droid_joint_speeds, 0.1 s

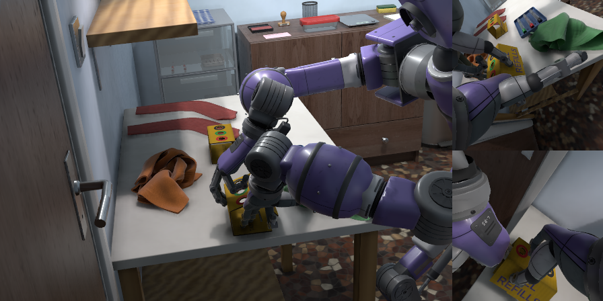R joints 114 35 -69 106 56 -102 79, 563 -110 848, -16 5 -99, 94 -30 -16, 45, tips 27 5 124, 20 35 72, 4 93 126, -13 92 122. L joints 109 16 -64 75 82 -90 -45, 563 2 796, 6 28 -96, 15 95 28, 66, tips 123 -19 41, 21 -42 64, 5 -159 95, -17 -144 99. Torso joints 262. Base. Camera 984 797 1432, -35 -83 -43, -90 43 -8

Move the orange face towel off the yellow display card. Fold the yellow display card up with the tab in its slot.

[-0.07, 0.10, -0.17, 0.40, -0.55, 0.03, 0.23, 0.72, 0.000, 0.000, 0.000, 0.000, 0.000, 0.000, 0.000, 0.000, 0.000, 0.000, 0.000, 0.000, 0.00, 0.00, 0.00, 0.00, 0.00, 0.00, 0.00, 0.47, 0.000, 0.000, 0.000, 0.000, 0.000, 0.000, 0.000, 0.000, 0.000, 0.000, 0.000, 0.000, 0.000, 0.000, 0.000, 0.00]
